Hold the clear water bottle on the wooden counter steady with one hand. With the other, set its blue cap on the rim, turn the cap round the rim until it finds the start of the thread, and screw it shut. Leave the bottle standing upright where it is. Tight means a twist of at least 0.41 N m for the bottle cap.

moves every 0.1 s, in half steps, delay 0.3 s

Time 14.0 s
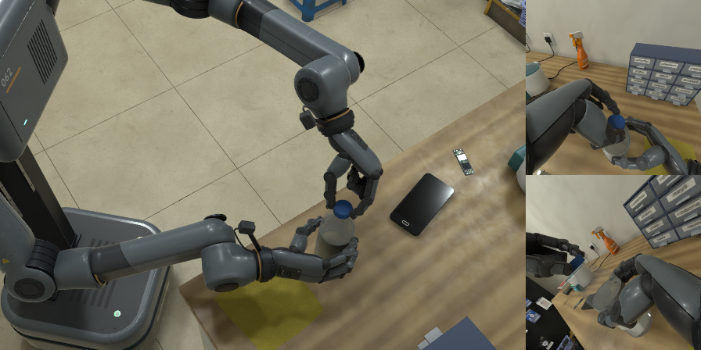C557 R533761383563521575576500435059t517509624i527583625m506584625r484583621e395766367 L536739386474582449408495539016t517478623i525437624m506454563r486457557e466706485

Rt501529496i499484499r499496500 Lt503478494i499520492
Rt502538492i499479497m500489498r499495500 Lt501491498i499508497
Rt502539491i499478496r500495500 Lt500501500i500499500
Rt503541490i499476496m500486498r500494500 Lt500501500i500499500
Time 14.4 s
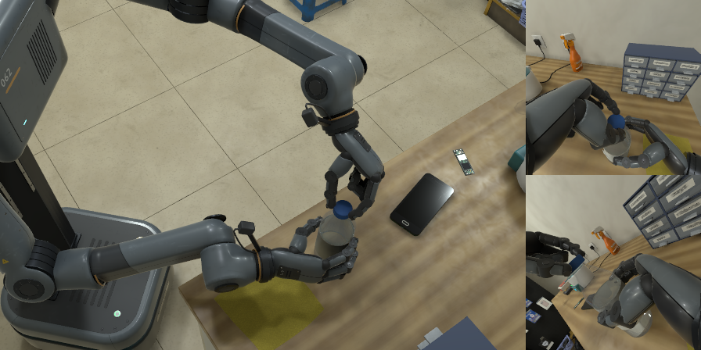C557 R533761383563521575576500435059t517509624i527583625m506584624r484583620e395766367 L536739386473582449409495541016t517478623i525437624m506454563r486457557e466707485

Ri499476496r500494500 Lt500501500i500498500
Lt500501500i500498500
Lt500503500i501495500m500500501
Lt500506500i501491500m500501505r500501504
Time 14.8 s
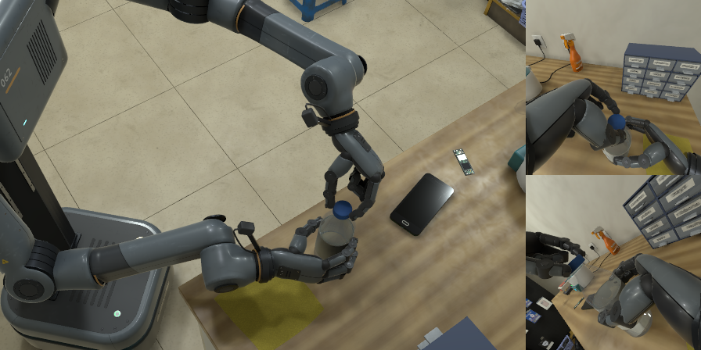C557 R533761383563521575576500435057t517509624i527583625m506584624r484582621e395766367 L536740386473582449409495541019t517480623i525435625m506454563r486457557e466707485

Lt499505500m500502507r500503506
Lt499501500m500502507r500503507
Lt499497500m500501507r500501505
L498500501497488502500t500497500m500500505r500500504
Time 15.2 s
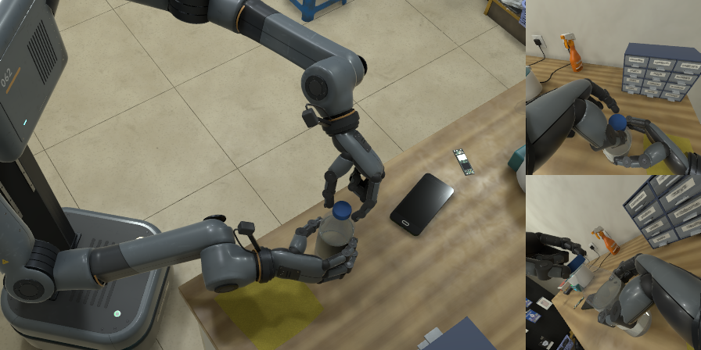C557 R533761383563521575576500435057t517509624i527583625m506583625r484582621e395766367 L536740386473582449409495541026t517484623i526428625m506455566r487458559e466707485

L497500502494472505500
L494502505492454506500r500500502
L489504505490442507500e507480540
L487504502488436507500m500500501e505476524
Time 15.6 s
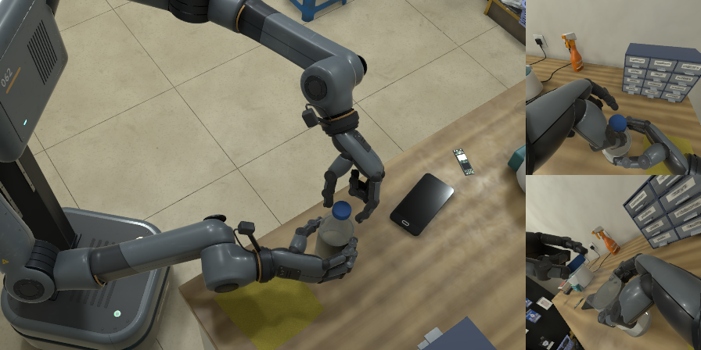C557 R533761383563520575576500436057t517509624i527583625m506583625r484582621e395766367 L536740386476581447406495535026t517483623i526425625m506457574r487460565e467706488

L487502499486432505500e501474509
L490502500485430503500e501472492
L490502500484426502500
L489504498484424499500
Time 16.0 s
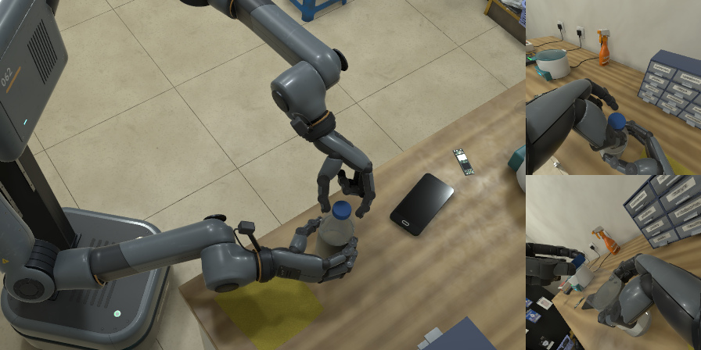C557 R533761383563521575576500436057t517509624i527583625m506583625r484582621e395765367 L534740386498576435401492494026t517483623i526425625m506456575r487460567e468701495

L488502494485422496500
L488504494485426496500
L490502493489440495500
Re500498500 L492502496493458498500e480486435
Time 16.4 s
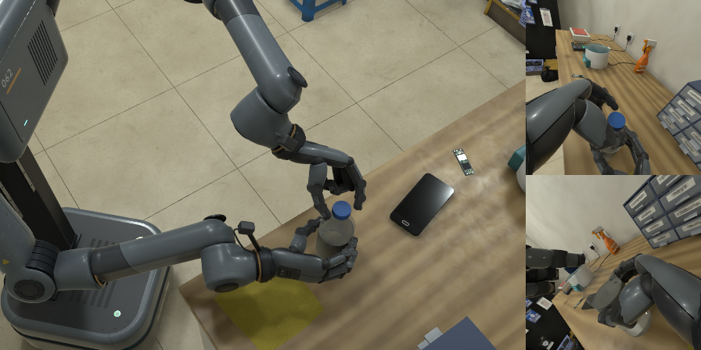C557 R533761383563521575576500435057t517509624i527583625m506583625r484582621e395766367 L533741386534567434417488445026t517483623i526425625m506456575r487460567e467698485

L496502498497478500500
Rt502541490i499477496r499494499
Ri499477496r499494499
Ri499477496r499494499
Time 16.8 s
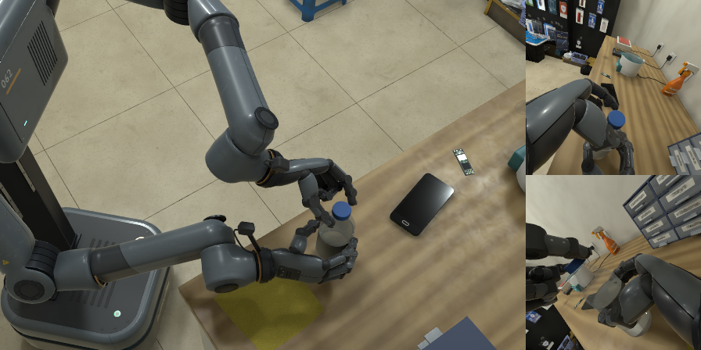C557 R533761383563520575576500435057t517509624i527582625m506583625r484582621e395766367 L532741385558562447442485420026t517483623i526425625m506456575r487460567e464697474

Ri499477496r499494500
Ri499477496r499494500
R500500503i499477496r499494500 L501500502
R501500504i499477496r499494499 L501500504
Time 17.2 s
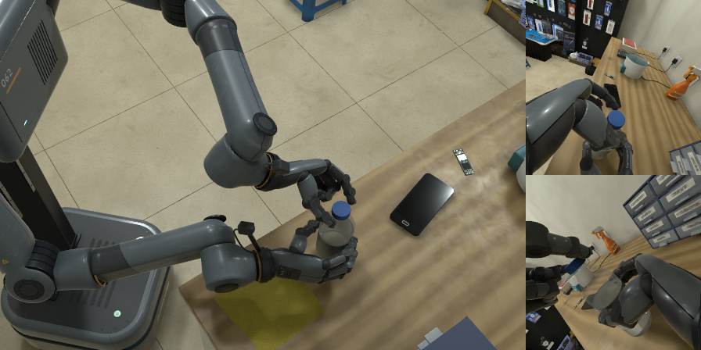C557 R533761383563520575576500435057t516509624i527582625m506583625r484582621e395766367 L532741385559562448444485418026t517483623i526425625m506456575r487460567e463696472

Ri499477496r499494499
Ri499477496r499494499
Ri499477496r499494500 L500500500
Rt504541490i499477496r499494500 Lt500499500
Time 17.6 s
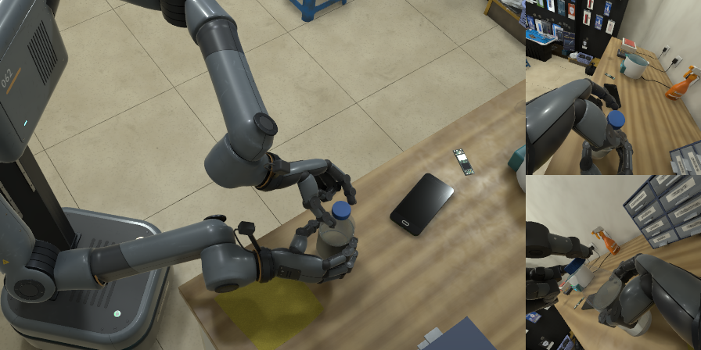C557 R533761383563520575576500435057t516509624i527582625m506584625r484582621e395766367 L532741386559562448444485418026t517483623i526425625m506456575r487460567e464696473

Ri499477496r499494500 L500498500t500495500i500504500
Ri499477496r499494499 L500496503
Ri499477496r499494499
Ri499477496r499494499 Lt500496500i500504500
